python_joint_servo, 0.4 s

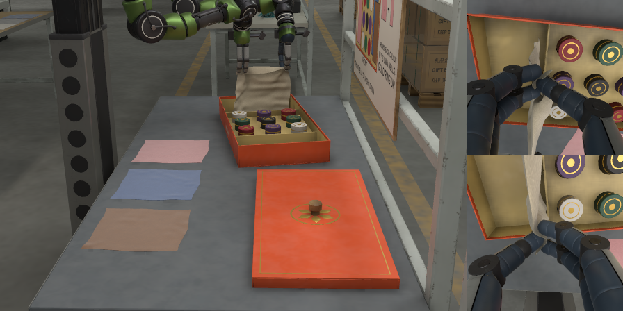R joints -35 9 93 37 -86 114, 427 101 1009, 0 0 -100, 24 -97 0, 0, tips 0 -9 145, 12 1 147, -12 1 146. L joints -2 16 84 38 -88 108, 580 138 1008, 0 0 -100, 24 -97 0, 0, tips 0 -1 142, 12 -12 145, -12 -11 145. Torso joints 820. Base. Camera 672 -2089 1480, -12 93 -34, 99 12 -2
right.servo_j([-0.613, 0.161, 1.622, 0.639, -1.503, 1.987])
right.gripper.move(0.000)
right.move_thumb(0.000, -0.009, 0.145)
right.move_index(0.012, 0.001, 0.147)
right.move_middle(-0.012, 0.001, 0.146)
left.servo_j([-0.029, 0.272, 1.472, 0.671, -1.533, 1.886])
left.gripper.move(0.000)
left.move_thumb(0.000, -0.001, 0.142)
left.move_index(0.012, -0.012, 0.145)
left.move_middle(-0.012, -0.011, 0.145)
torso.move(0.820)
base.move(0.000, 0.000, 0.000)

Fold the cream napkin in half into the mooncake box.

right.servo_j([-0.602, 0.154, 1.598, 0.643, -1.484, 1.960])
right.move_thumb(0.000, 0.017, 0.130)
right.move_index(0.012, -0.019, 0.135)
right.move_middle(-0.012, -0.017, 0.136)
left.servo_j([-0.040, 0.273, 1.443, 0.664, -1.500, 1.874])
left.move_thumb(0.000, -0.019, 0.130)
left.move_index(0.012, 0.004, 0.138)
left.move_middle(-0.012, 0.004, 0.138)
